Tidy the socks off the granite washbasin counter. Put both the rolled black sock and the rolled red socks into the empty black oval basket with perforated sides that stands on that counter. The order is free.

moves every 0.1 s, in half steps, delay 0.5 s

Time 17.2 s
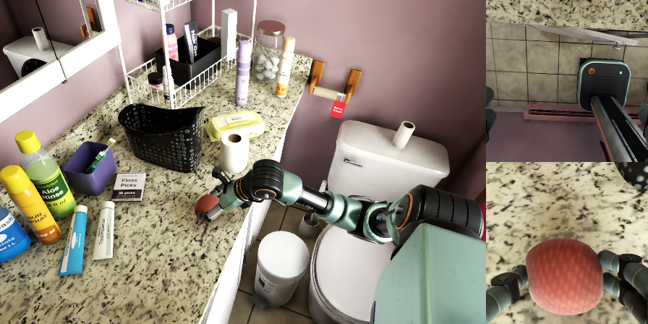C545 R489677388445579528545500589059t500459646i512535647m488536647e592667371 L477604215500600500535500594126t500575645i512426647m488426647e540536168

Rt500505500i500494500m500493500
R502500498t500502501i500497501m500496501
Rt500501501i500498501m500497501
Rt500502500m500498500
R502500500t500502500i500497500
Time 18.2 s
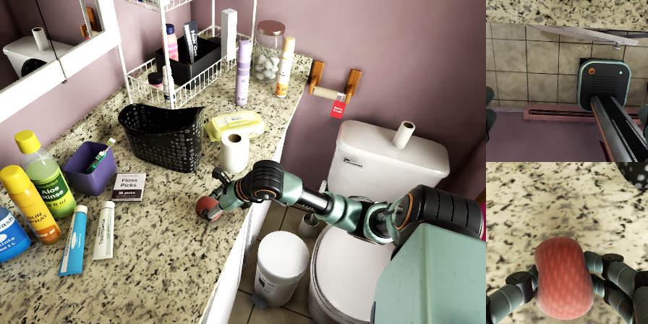C545 R489678388445579528545500589034t500471645i512520647m488523647e593668371 L477604215500600500535500594126t500575645i512426647m488426647e540536168

R481404512477520509500i500498499m500498500
R464404522475522511500
R449412532473522511500t500503500
R436422537473522511500
R430428542473522509500
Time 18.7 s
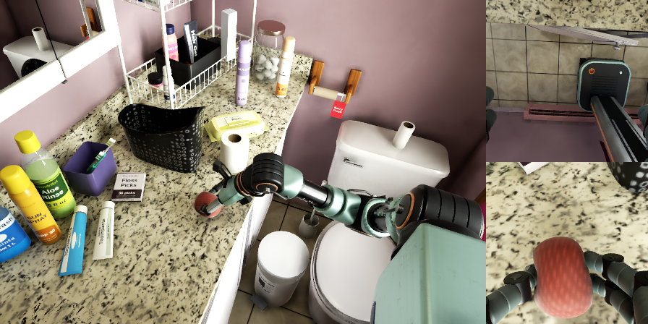C545 R489669388445579526551508585037t500468646i512521647m488524647e589663377 L477604215500600500535500594126t500575645i512426647m488426647e540536168

R428430542473524507500
R430430542474526503500
R434434541474526501500
R438438545476526499500
R443446552477528496500
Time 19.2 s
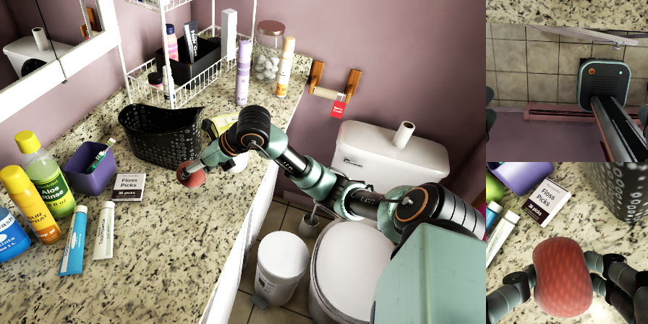C545 R475647396442580518565531569037t500468646i512521647m488524647e566656382 L477604215500600500535500594126t500575645i512426647m488426647e540536168

R448452558479530494500
R459466567479530492500
R470476576479530492500
R487496582479530492500
R501512582481530492500
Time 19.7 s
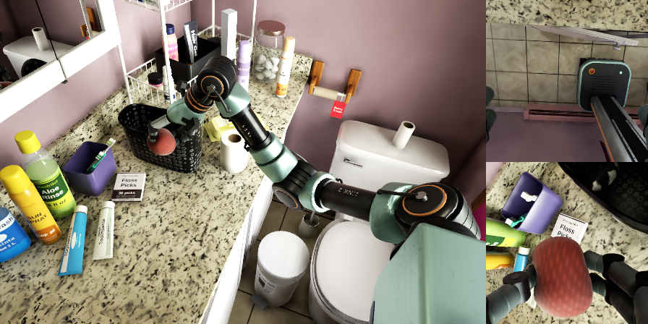C545 R457631408446584511579544543037t500468646i512521647m488524647e539640380 L477604215500600500535500594126t500575645i512426647m488426647e541536168

R514524577483530492500
R521528566485526496500
R522526552488520497500
R518520534492514499500
R512510517
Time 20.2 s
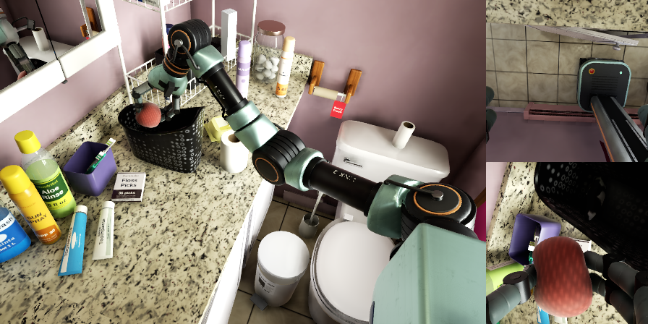C545 R451628427456590507589543512037t500468646i512521647m488524647e529619382 L477604215500600500535500594126t500575645i512426647m488426647e541536168

hold
hold
hold
hold
R500524500
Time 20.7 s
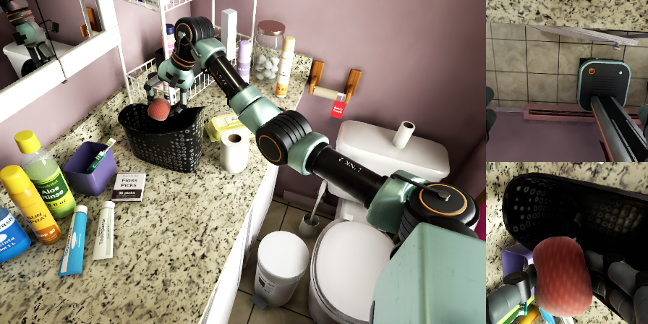C545 R454634438460591504591541494037t500468646i512521647m488524647e531612385 L477604216500600500535500594126t500575645i512426647m488426647e541536168

R496552502
R492582503
R490596503
R492596503
R494580503500500500500
R496560500
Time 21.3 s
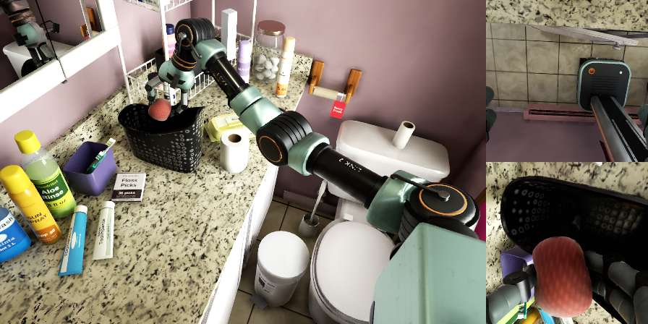C545 R454637438460591504591541494037t500468646i512521647m488524647e531615385 L477604215500600500535500594126t500575645i512426647m488426647e541536168

R498536500500500500500
R500518500
hold
R502498498
hold
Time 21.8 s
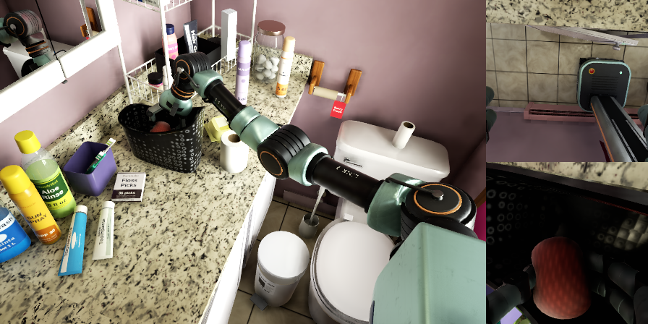C545 R452660440460592504591540494037t500468646i512521647m488524647e532622383 L477604215500600500535500594126t500575645i512426647m488426647e541536168

Ri500499500
Rt500497500i500506501m500505500
Rt500486500i500520501m500518500
Rt500480500i500529500m500526500
Rt500481499i500525499m500524499
Rt500489499m500515499
Rt500496499m500506499
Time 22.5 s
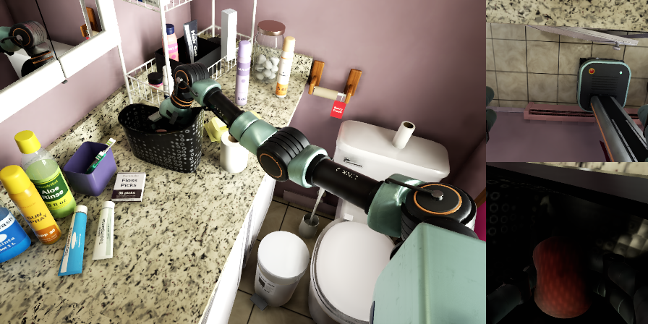C545 R451664440460592504591540494037t500468646i512521647m488524647e532622383 L477604215500600500535500594126t500575645i512426647m488426647e541536168

hold
hold
hold
hold
hold
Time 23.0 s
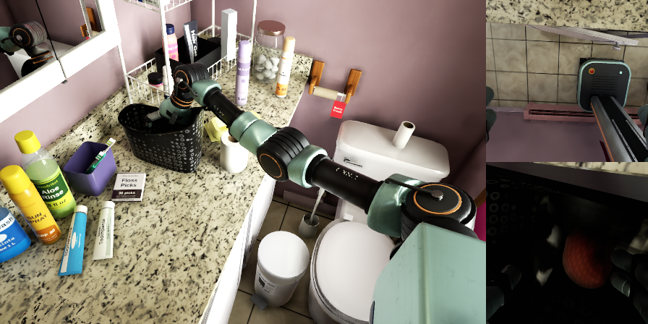C545 R451664440460592504591540494087t500447646i512551647m488551647e532622383 L477604215500600500535500594126t500575645i512426647m488426647e541536168

hold
hold
R506472497
R510442495
R513408495
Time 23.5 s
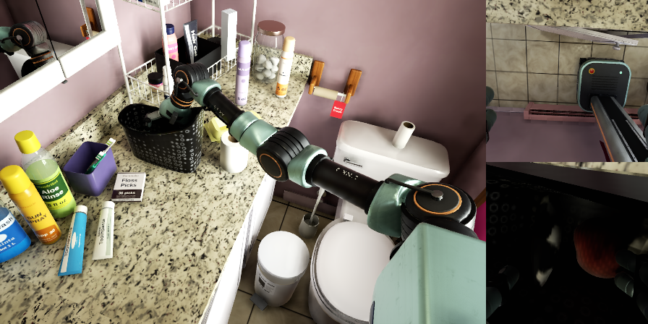C545 R451664440460592504591540494088t500447645i512552647m488552647e532622383 L477604215500600500535500594126t500575645i512426647m488426647e541536168

R513394495502498500500
R512386499508490503500
R510390501517480506500
R514394502523474510500
R520398500525474509500
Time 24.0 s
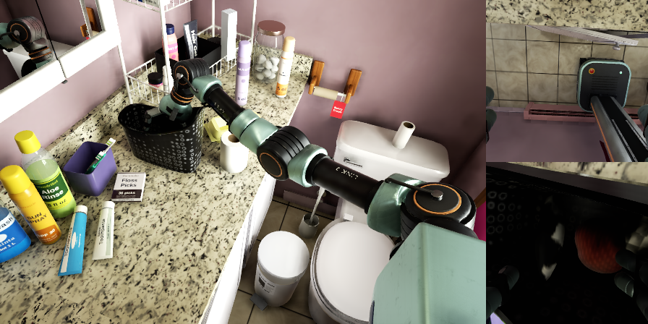C545 R452657439460592504591540494088t500447645i512552647m488552647e532621384 L477604216500600500535500594126t500575645i512426647m488426647e541536168

R532394495529478511500
R539396488529484509500
R542402483529490507500
R540412482527494505500
R533434484521496504500
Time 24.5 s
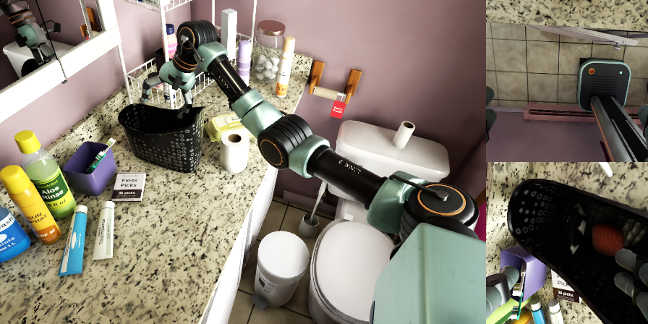C545 R455629440455589510589544512088t500447645i512552647m488552647e533615386 L477604215500600500535500594126t500575645i512426647m488426647e541536168

R523452489515496504500
R513474495
hold
R502498500500500500500
hold
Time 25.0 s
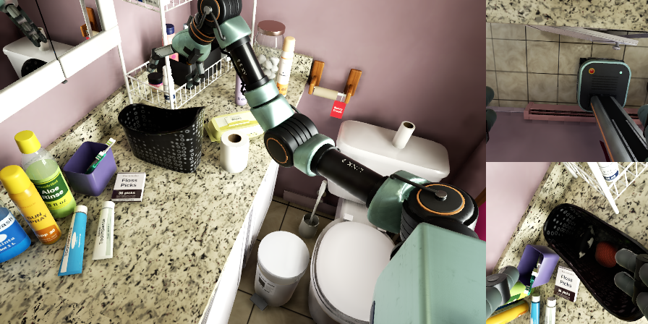C545 R464605437447581526583544533088t500447645i512552647m488552647e536616388 L477604215500600500535500594126t500575645i512426647m488426647e541536168

R502498498
hold
hold
hold
hold
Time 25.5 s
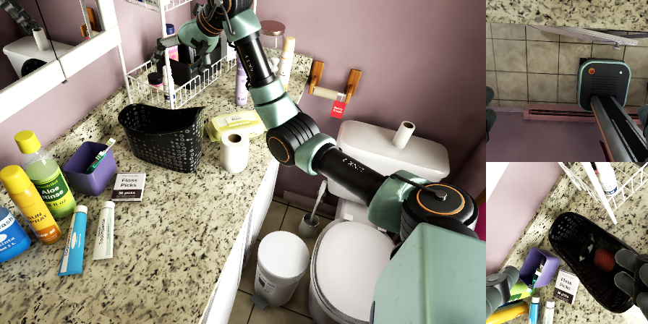C545 R466600437446579529582544536088t500447645i512552647m488552647e536616389 L477604215500600500535500594126t500575645i512426647m488426647e541536168

hold
hold
hold
hold
hold
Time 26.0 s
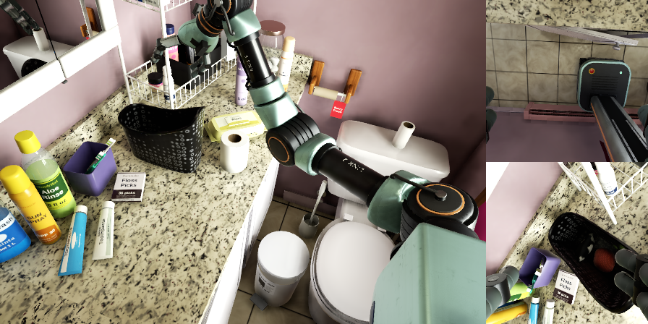C545 R466600436446579529582544536088t500447645i512552647m488552647e536616389 L477604215500600500535500594126t500575645i512426647m488426647e541536168

hold
hold
hold
hold
hold
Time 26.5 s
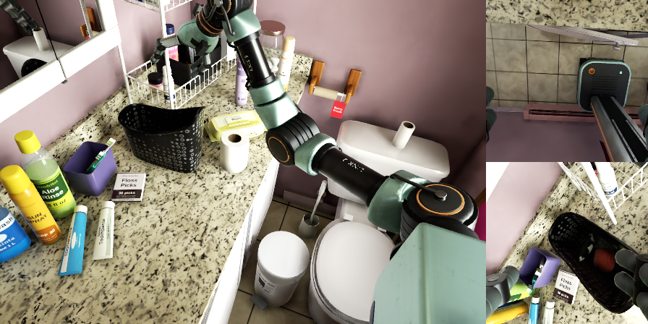C545 R466600436446579529582544536088t500447645i512552647m488552647e536616389 L477604215500600500535500594126t500575645i512426647m488426647e541536168

done
